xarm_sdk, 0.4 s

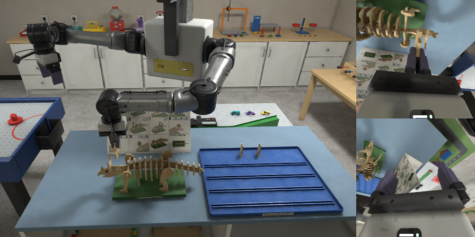R 463 -388 420, 0 0 -100, -40 -91 0, 94. L 561 -56 241, 0 1 -100, 41 -91 -1, 6. Base. Camera 1171 410 813, -80 -28 -53, -34 94 0
right.set_servo_cartesian([462.8, -388.4, 420.2, -179.9, -0.1, -23.9])
right.set_gripper_position(850)
left.set_servo_cartesian([560.6, -55.5, 240.7, -179.7, -0.1, 24.5])
left.set_gripper_position(51)
base.move(0.0, 0.0, 0.0)

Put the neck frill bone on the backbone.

right.set_servo_cartesian([462.8, -388.0, 419.7, -179.8, -0.1, -23.9])
left.set_servo_cartesian([562.3, -61.7, 195.8, -179.8, -0.3, 23.4])
left.set_gripper_position(0)
